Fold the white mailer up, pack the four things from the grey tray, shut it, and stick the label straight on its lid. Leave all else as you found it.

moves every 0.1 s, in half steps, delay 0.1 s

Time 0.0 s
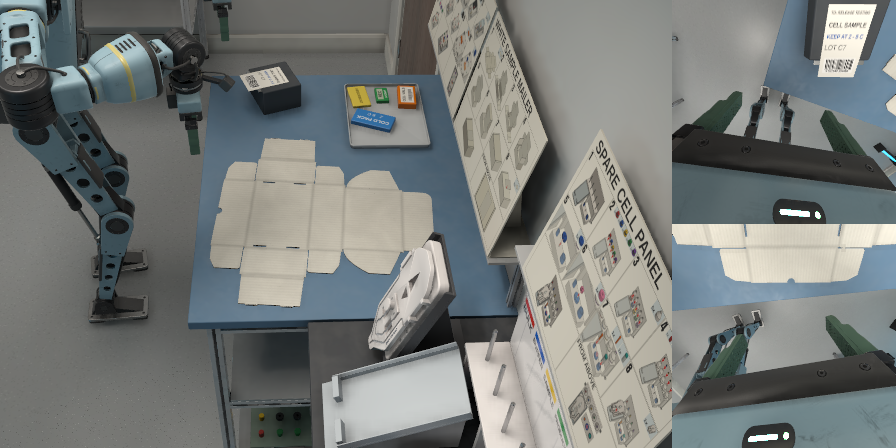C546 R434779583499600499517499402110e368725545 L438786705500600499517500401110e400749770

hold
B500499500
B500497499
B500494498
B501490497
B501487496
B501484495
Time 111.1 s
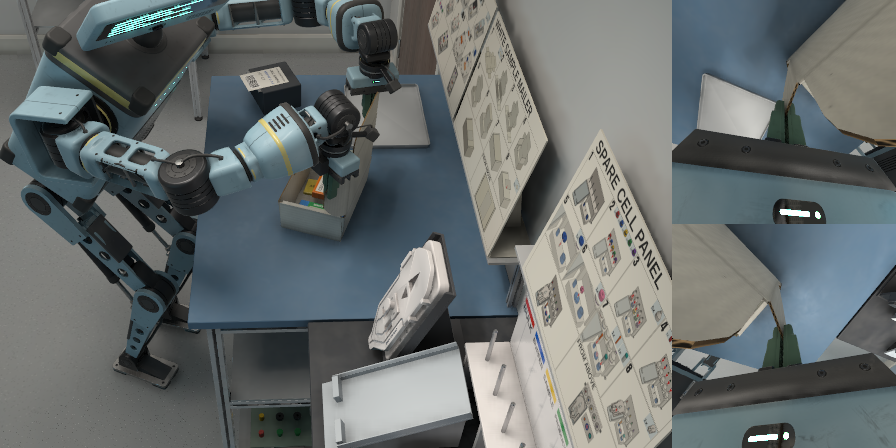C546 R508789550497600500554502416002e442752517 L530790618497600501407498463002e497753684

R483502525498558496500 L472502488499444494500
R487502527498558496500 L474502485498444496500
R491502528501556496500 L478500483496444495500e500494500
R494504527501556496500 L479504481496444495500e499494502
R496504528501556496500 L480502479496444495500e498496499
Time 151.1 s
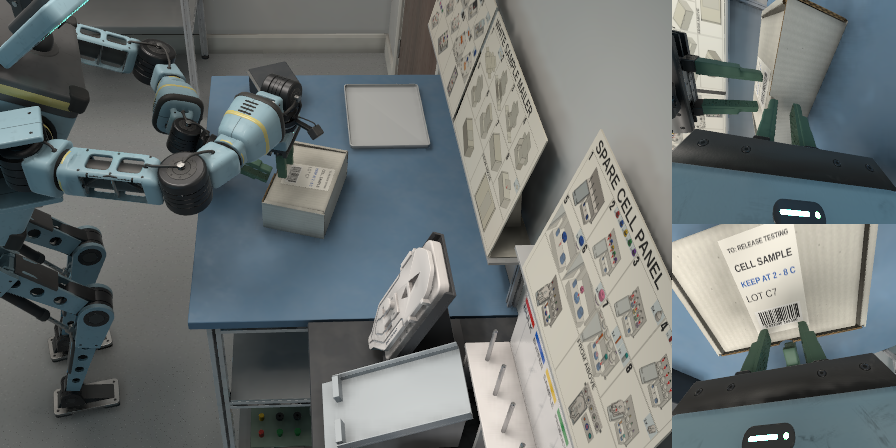C546 R483806591504600499476500403040e437762526 L472815596591533477468594508033e395795684

R455450417 L487452573506498521500e501446568
R452454413498500499500 L489452577507500522500e498438568
R451456412498500499500 L491452575506500521500
R453458416499500497500 L490456573506500521500
R461464428e460488437 L492464559505500518500
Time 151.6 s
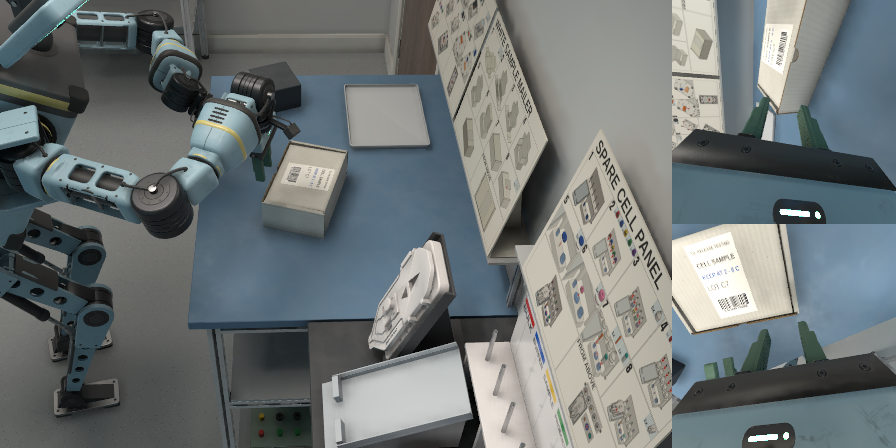C546 R471793568507600499477500403040e427759503 L468803616584550480451586512040e393781701

R471472447e468488457 L494474542503500514500e495476518
R484484470 L498486525e495482518
R493496486 L499496512501500503500e499488509
L501496503
hold
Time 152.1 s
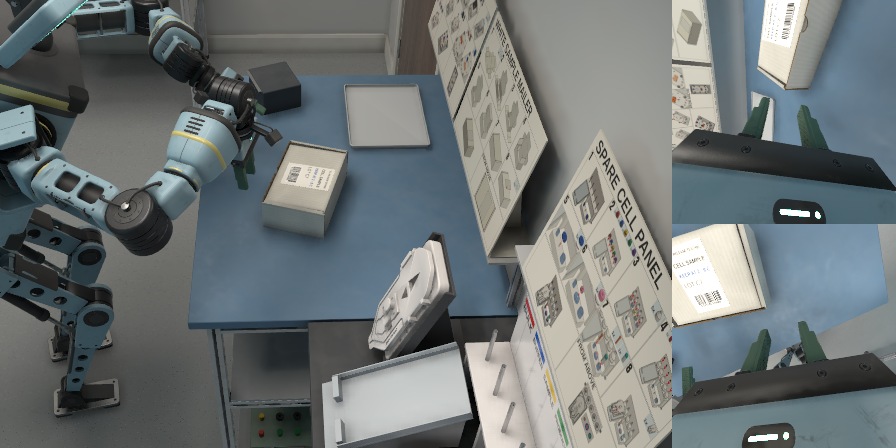C546 R465787558508600499477500403040e422757496 L466798624579558480444582514040e392776705

R500500500
hold
hold
hold
hold
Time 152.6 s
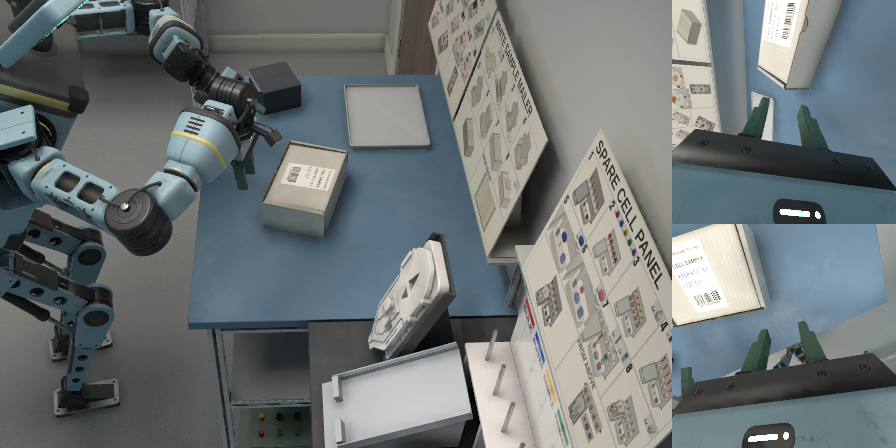C546 R465787558508600498477500403040e422757496 L466798624579558481444582514040e392776705

hold
hold
hold
hold
hold
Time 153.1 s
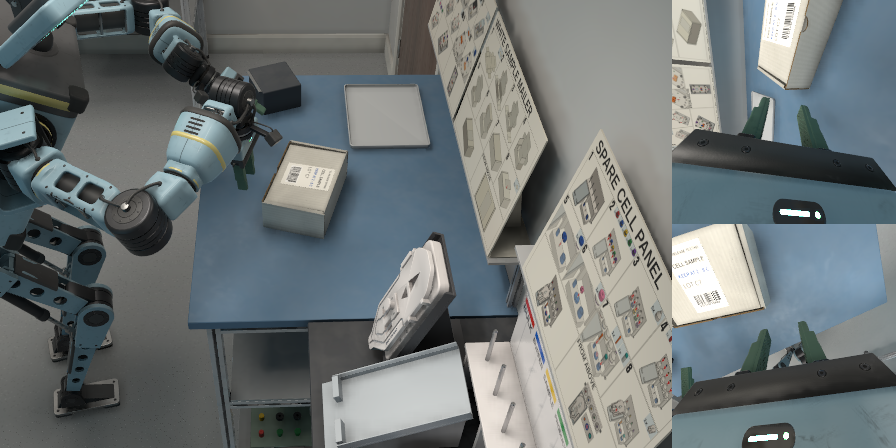C546 R465787558508600498477500403040e422757496 L466798624579558481444582514040e392776705

done
